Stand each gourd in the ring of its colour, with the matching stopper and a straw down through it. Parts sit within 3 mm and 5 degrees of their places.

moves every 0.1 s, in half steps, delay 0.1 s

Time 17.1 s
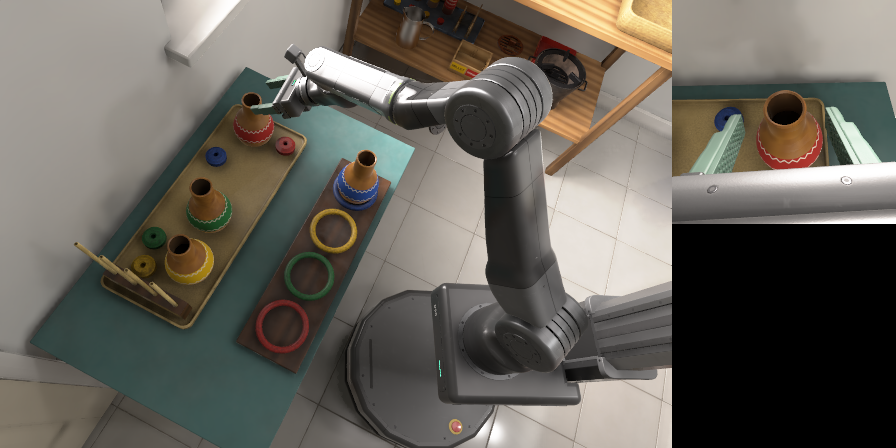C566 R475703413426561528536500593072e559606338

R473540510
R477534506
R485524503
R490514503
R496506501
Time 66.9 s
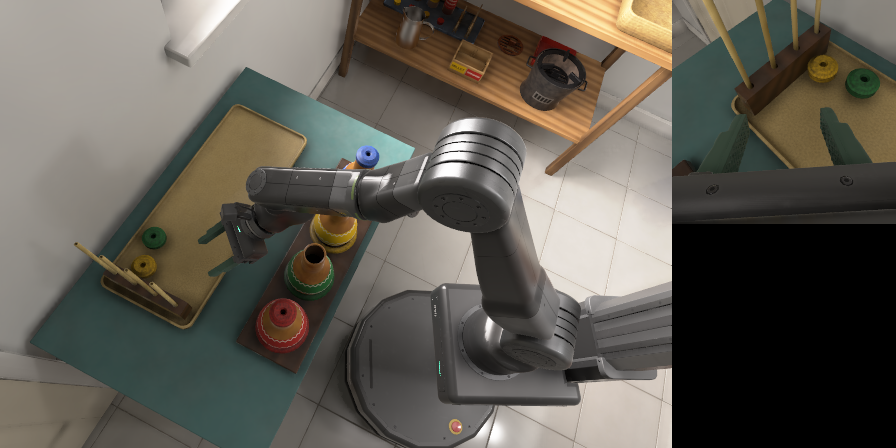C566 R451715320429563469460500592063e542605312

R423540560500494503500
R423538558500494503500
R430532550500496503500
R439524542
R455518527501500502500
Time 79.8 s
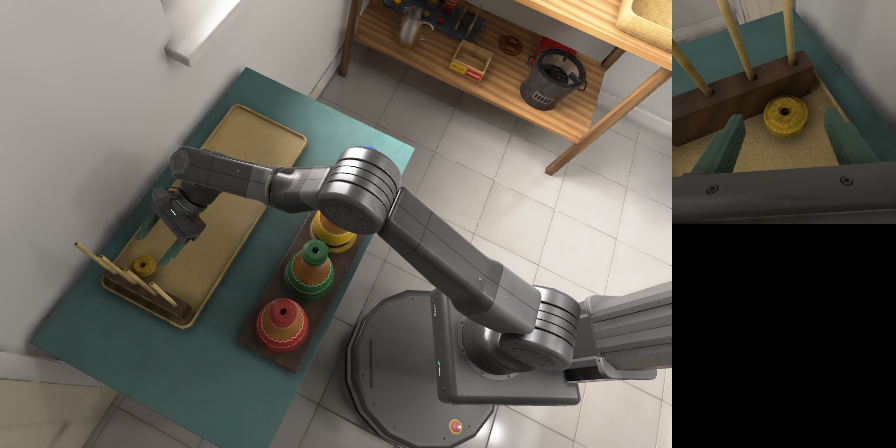C566 R422729324441557443430500572070e521637321

R477546475
R477546475
R482538478
R488524484
R496510491
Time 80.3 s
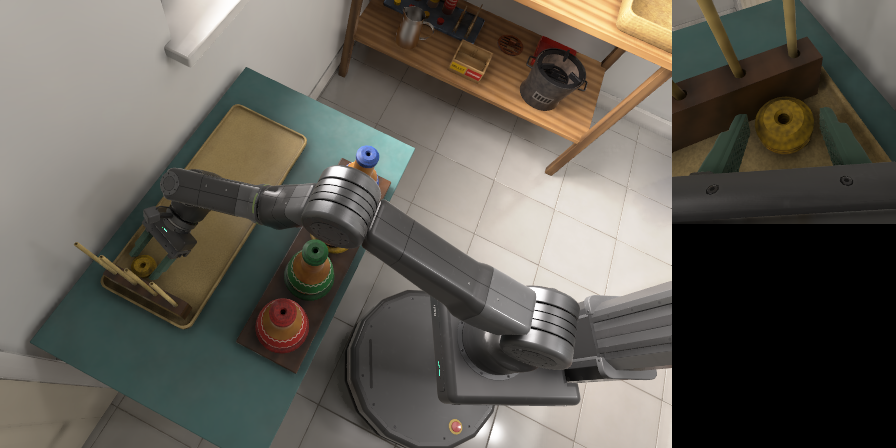C566 R416740318441557443430500571062e516646318

hold
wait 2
R502498499500500500460
R502498499500500500460
R502498499500500500460
R502498499500500500460
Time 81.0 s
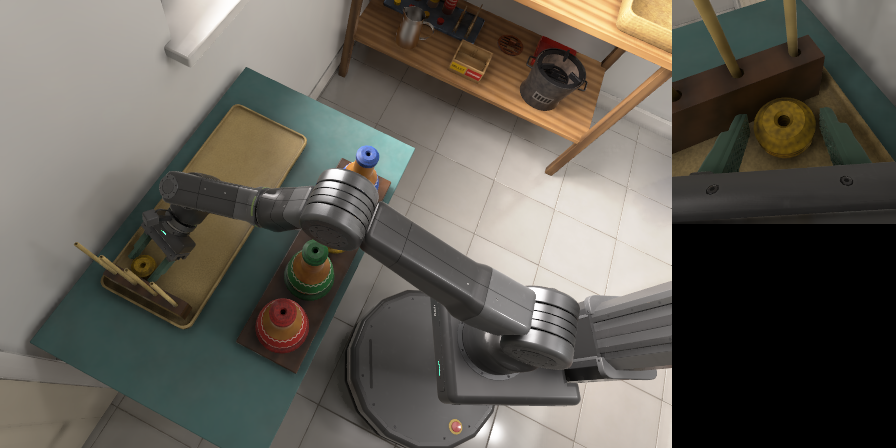C566 R416740318441557443430500572051e516647318

R502498499500500500490
R502498499500500500490
R503496500500500500490
R505486504
R509476509
R523472511500502500500
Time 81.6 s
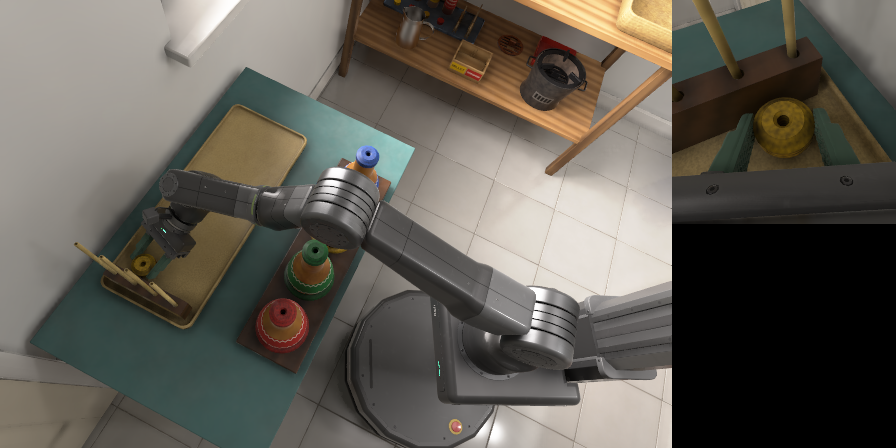C566 R416738319441557443430500572051e517645319

R537472513500506500500
R559468517500508500500
R578462520500512500500
R589454527500516500500
R590452529500518500500
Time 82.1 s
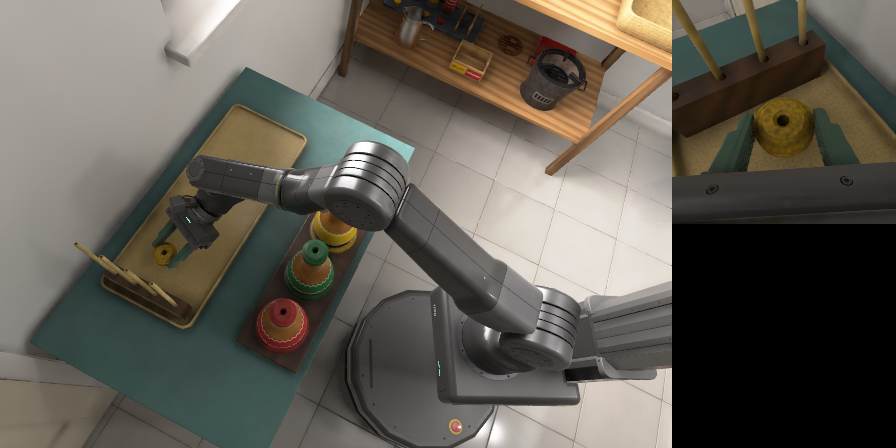C566 R433729325436557449438500578051e527626321

R590452529500520500500
R588452530500522500500
R588448533500524500500
R586448534502526499500
R586446534502530499500
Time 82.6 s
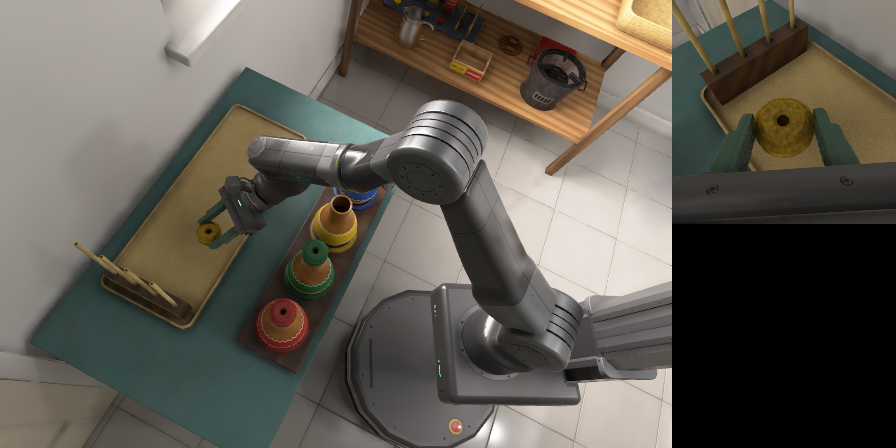C566 R460714335425557467460499591051e546605322

R585446533500532500500
R588448533500534500500
R591452531499536498500
R595458526499536498500
R597462522500534500500
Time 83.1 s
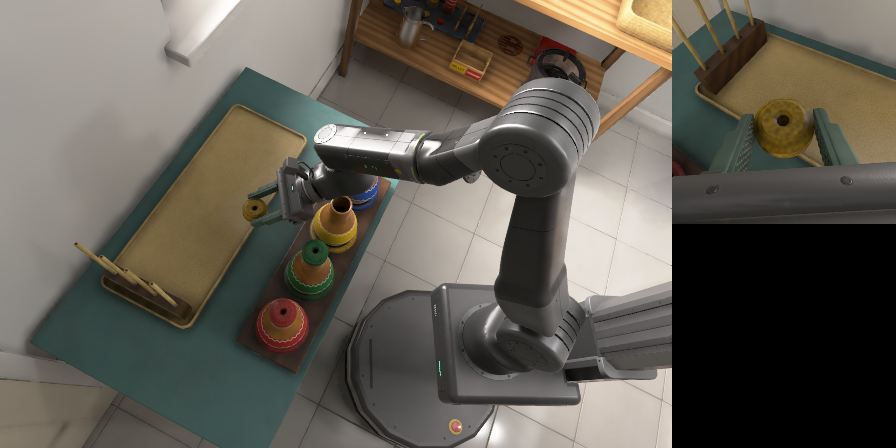C566 R484701343418557493492500600051e568588316

R599466518500530500500
R602470515500528500500
R603476513500528500500
R600480509502526499500
R591488506502522499500
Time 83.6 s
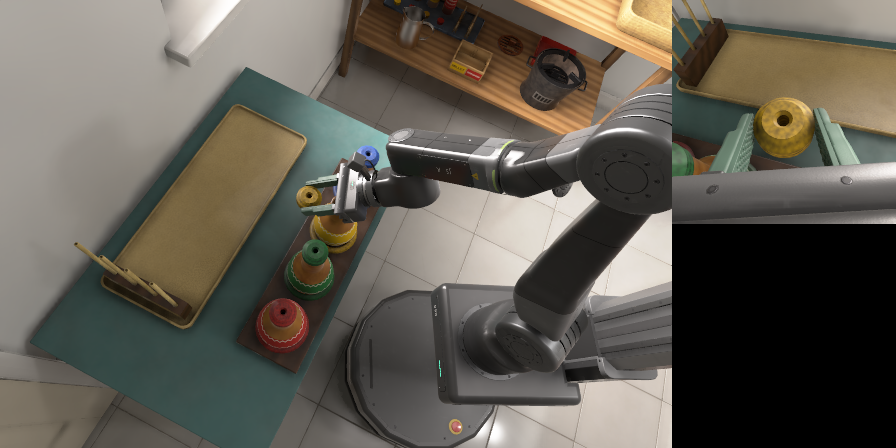C566 R512694347419557515518500598051e589578306

R575496505500516500500
R551502503500510500500
R530506501500506500500
R514506500
hold
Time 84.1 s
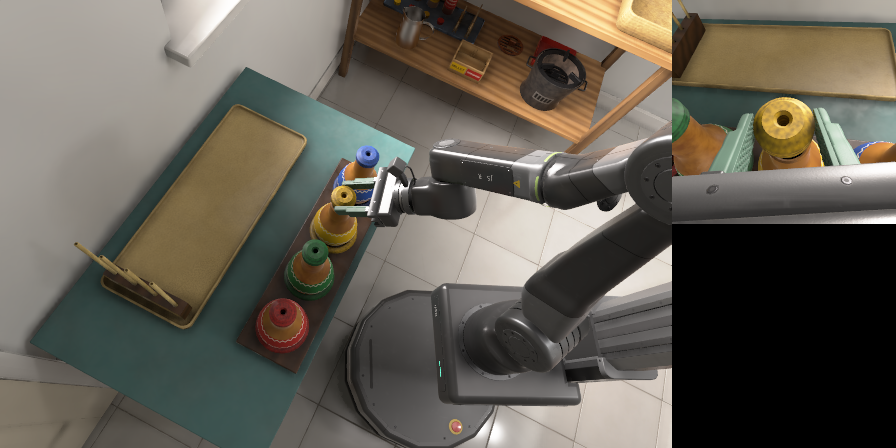C566 R522695348421557521525500597051e595576304

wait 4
R499500498
hold
hold
R500500500
hold
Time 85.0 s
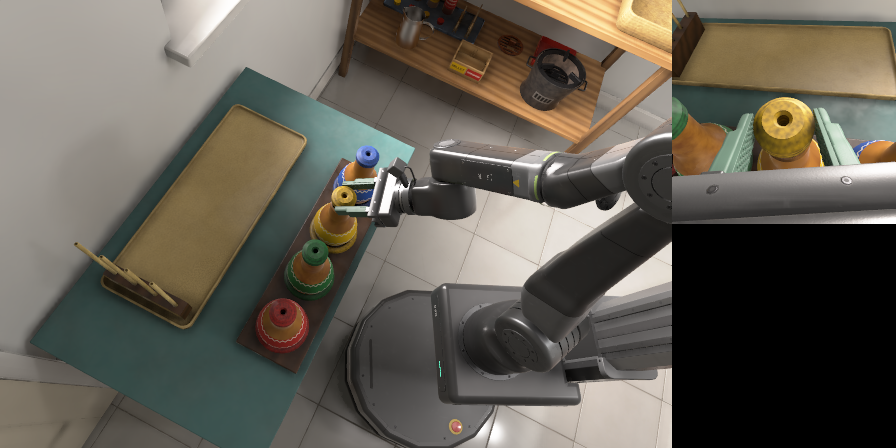C566 R522695348421557521525500597051e595577304

hold
R500508497
R499518498
R499522498
R499522498
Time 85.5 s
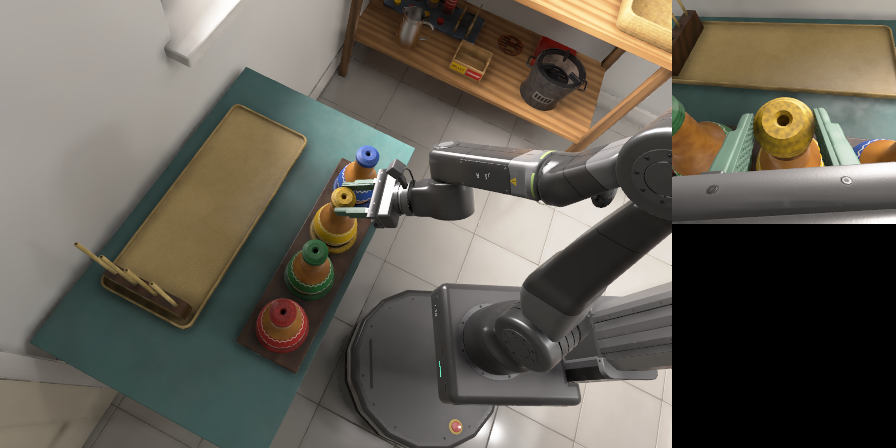C566 R522698348421557521525500597051e593578308

R500522497
R502522499
R500524497
R500522497
R500518497
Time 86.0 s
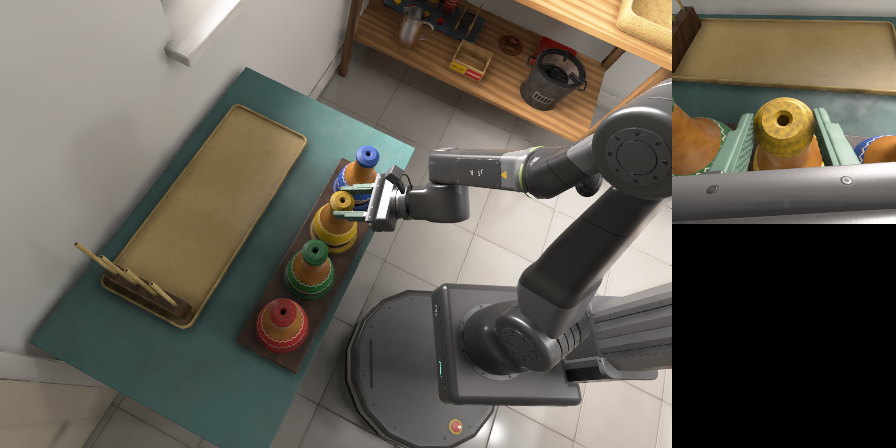C566 R522702348420556521525500597051e590580314

hold
R499508498
R499504498
hold
hold
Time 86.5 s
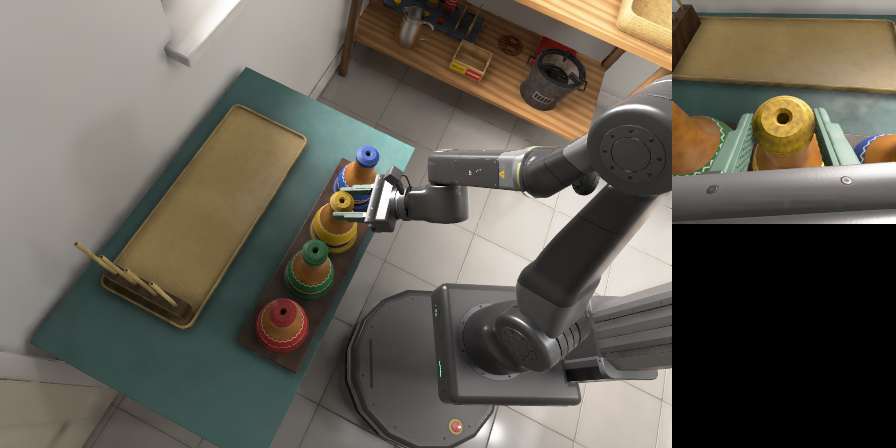C566 R522702348420556521525500597051e590580314

R499500498500500500500
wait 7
R500500497500500500519
hold
hold
hold
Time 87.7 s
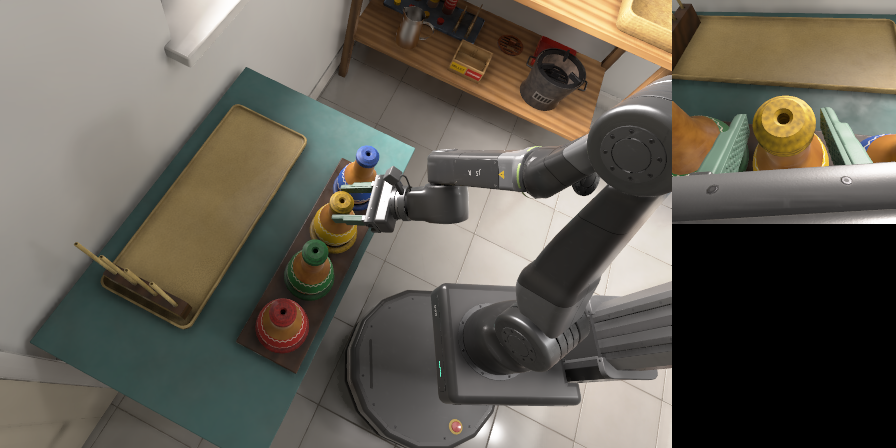C566 R522703348420556521525500597070e590580314

R500498500
R493492500
R482482503499500498500
R460472496500494497500
R436464487500490497500
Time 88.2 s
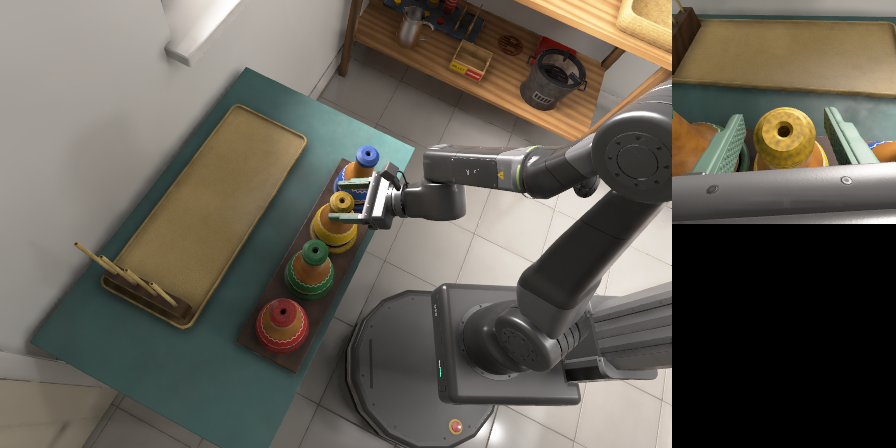C566 R517699348420557519523500597070e590579310

R417464471500486497500
R410466454500482497500
R412468443502480496500
R416468437502482496500
R418468433500482497500
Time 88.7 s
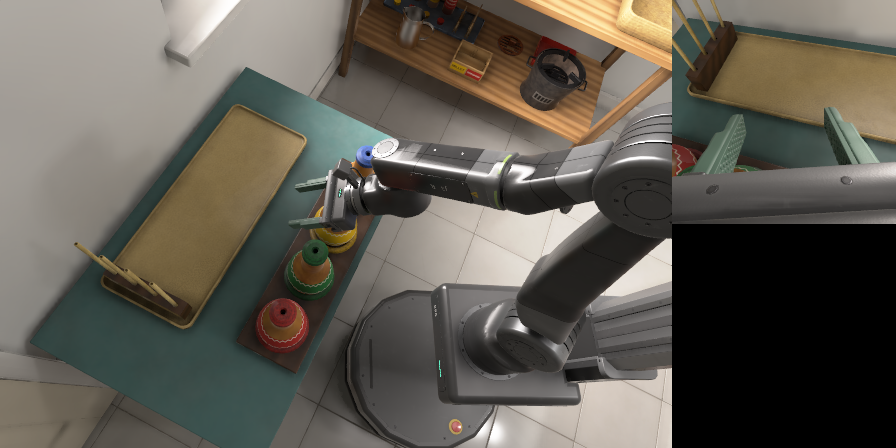C566 R494690336420560507508498600070e585578300

R419468432500484497500
R421468431502484499500
R424466429502484499500
R425468430500486497500
R424468429500486497500
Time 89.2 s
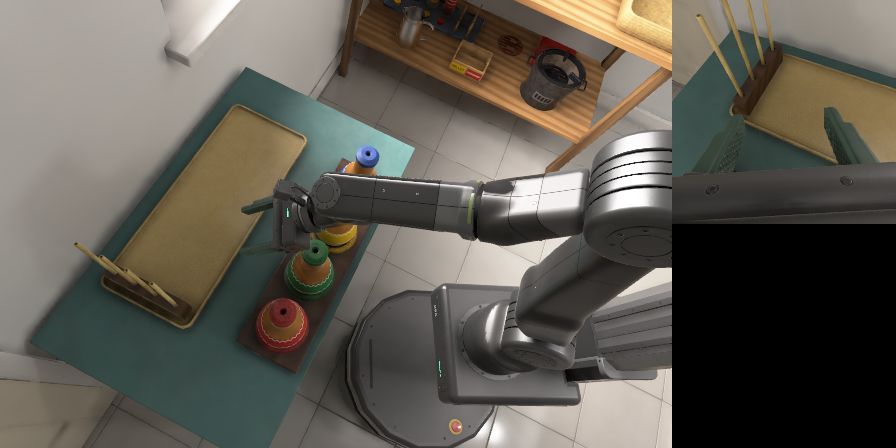C566 R472682318422562495492498600070e578579292

R423472427500486497500
R424478429502486499500
R431484434502486499500
R438492444500488500500
R452498458500492500500
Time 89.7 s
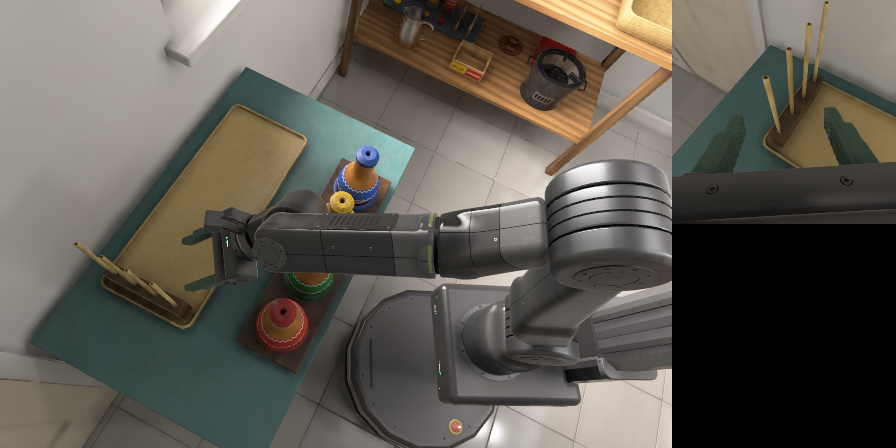C566 R451677300424564486479497598070e567582287

R470504475
R483506487500498500500
hold
hold
hold
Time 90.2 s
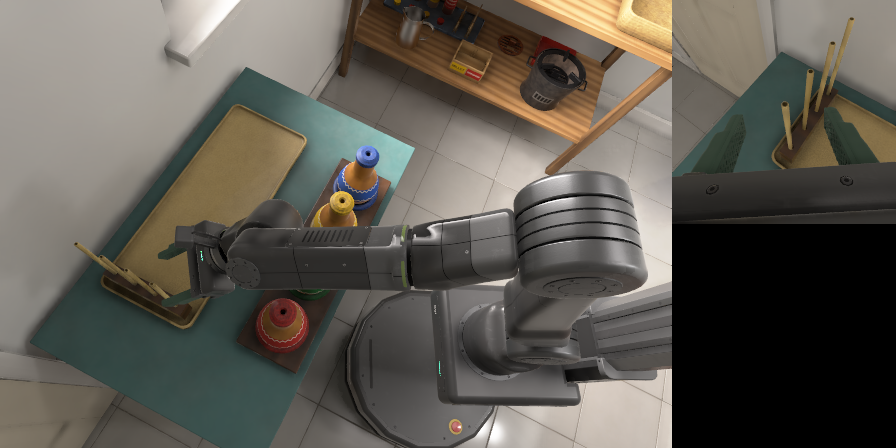C566 R446678296425564485477497597070e563584286

hold
hold
R503498500
R506498501
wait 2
R499500498500500500462
R489514498
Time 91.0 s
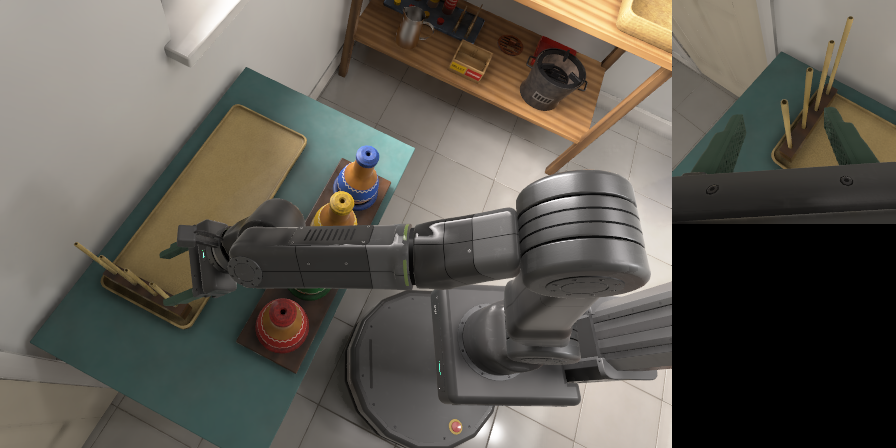C566 R447678296425564485477497597070e563584286

R478532496498500501500
R468544493
R465546493
R473536493
R484522494
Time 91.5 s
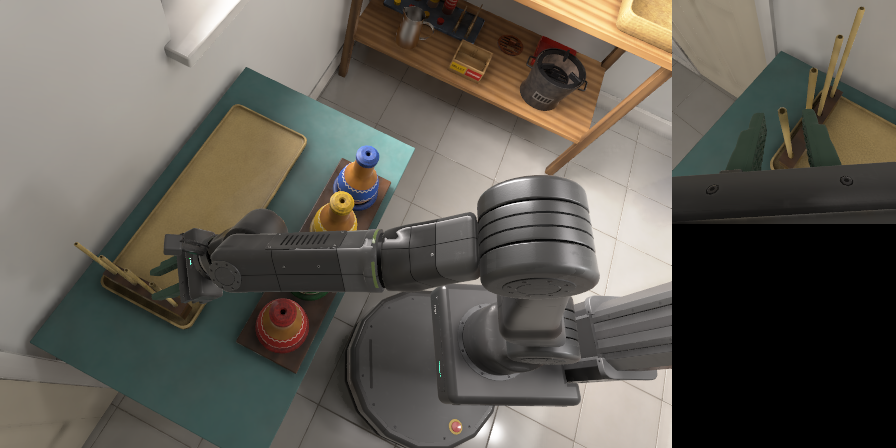C566 R439688295425564484477498597032e552591286

R493508497
R499502498
hold
hold
R503498500500500500475
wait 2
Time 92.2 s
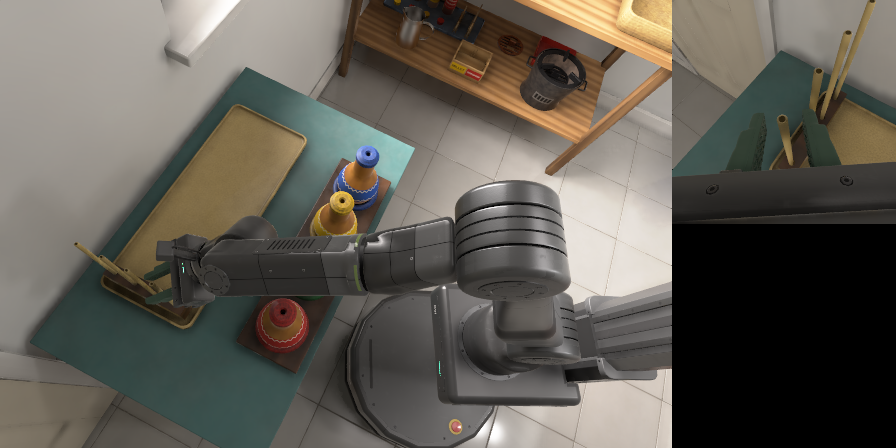C566 R437690295425564484477497597032e551592286

R502498499
hold
hold
R502486499
R503466500501500502497
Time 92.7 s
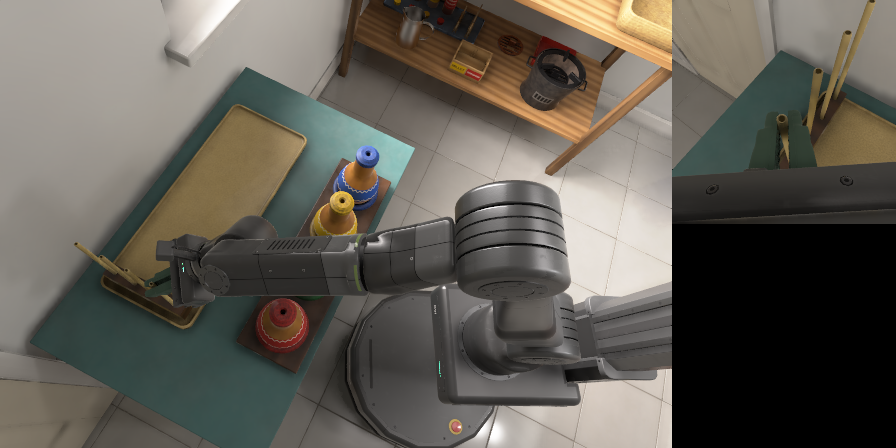C566 R437690295425564484477498597007e551591286

R503446500501500502505
R502434499
R503438500
R507456503
R519470513498502501500
